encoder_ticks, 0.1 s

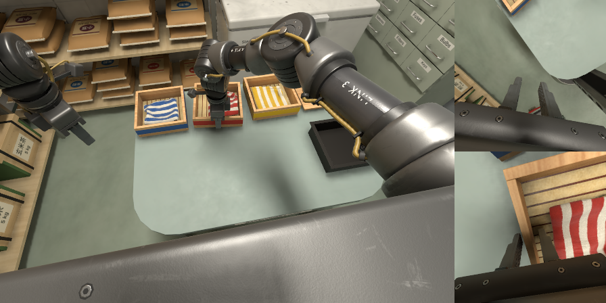R joints 84 -5 -126 50 -57 17 70, 610 -68 40, 0 0 -100, 99 -14 0, 30. L joints 115 41 -117 121 -71 11 118, 459 281 260, 0 -1 -100, -76 -64 0, 31. Torso joints 807. Camera 115 -12 686, 48 -9 -87, -18 -98 0
3000,1988,611,2616,1394,2238,2848,30,3359,2510,715,3422,1240,2174,3387,31,807

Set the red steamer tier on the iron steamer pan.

2992,1983,607,2604,1399,2238,2843,30,3359,2510,715,3423,1239,2174,3387,31,807
